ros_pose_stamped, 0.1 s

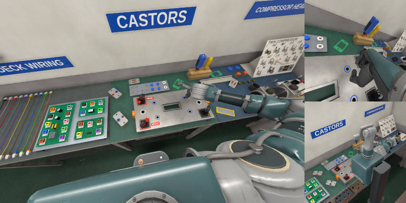R 475 -330 121, 9 8 -99, 80 -60 3, 10, tips 17 29 106, 18 64 108, 6 43 74, -10 40 66, -21 39 59. Base. Head -10 60. Camera 118 -17 718, 49 -8 -87, -17 -98 0
pose: {position: {x: 0.4752, y: -0.3302, z: 0.1209}, orientation: {x: -0.892, y: -0.448, z: -0.058, w: 0.013}}
gripper: {position: 0.0097}
thumb: {thumb_x: 0.0173, thumb_y: 0.0292, thumb_z: 0.1063}
index: {index_x: 0.0178, index_y: 0.0644, index_z: 0.1079}
middle: {middle_x: 0.0062, middle_y: 0.0433, middle_z: 0.0740}
ring: {ring_x: -0.0096, ring_y: 0.0400, ring_z: 0.0662}
little: {little_x: -0.0214, little_y: 0.0395, little_z: 0.0594}
base: {forward: 0.0000, left: 0.0000, turn_left: 0.000}
head: {pan: -0.175, tilt: 1.046}

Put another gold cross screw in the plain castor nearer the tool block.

pose: {position: {x: 0.5170, y: -0.2948, z: 0.1113}, orientation: {x: -0.884, y: -0.465, z: -0.053, w: 0.017}}
gripper: {position: 0.0095}
thumb: {thumb_x: 0.0173, thumb_y: 0.0291, thumb_z: 0.1063}
index: {index_x: 0.0170, index_y: 0.0642, index_z: 0.1078}
middle: {middle_x: 0.0062, middle_y: 0.0434, middle_z: 0.0734}
ring: {ring_x: -0.0096, ring_y: 0.0401, ring_z: 0.0655}
little: {little_x: -0.0212, little_y: 0.0395, little_z: 0.0594}
base: {forward: 0.0000, left: -0.0002, turn_left: 0.000}
head: {pan: -0.173, tilt: 1.045}
